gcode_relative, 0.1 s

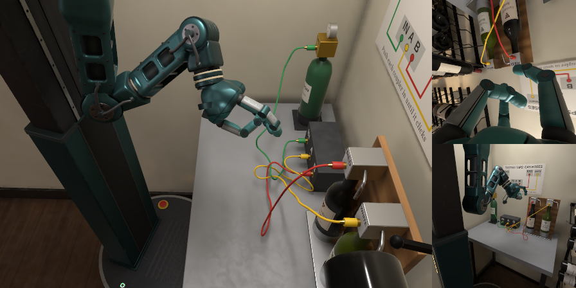R 393 -14 1115, 87 -12 -48, 41 72 56, 39, tips 0 29 106, 24 14 152, -24 14 152. Base. Camera 458 -484 1636, -23 61 -76, 95 33 -3

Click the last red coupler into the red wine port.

M2
